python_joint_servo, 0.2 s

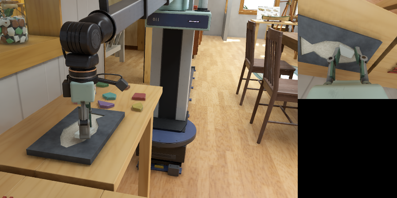R joints 5 81 298 253 0 -81 -114, 1046 -81 41, 0 0 -100, 94 33 0, 41. Torso joints 639. Camera 1594 184 357, -92 -17 -36, -20 98 4
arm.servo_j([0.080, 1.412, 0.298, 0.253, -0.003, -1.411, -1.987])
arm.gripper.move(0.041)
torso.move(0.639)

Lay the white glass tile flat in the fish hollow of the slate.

arm.servo_j([0.080, 1.406, 0.298, 0.254, -0.003, -1.404, -1.987])
arm.gripper.move(0.028)
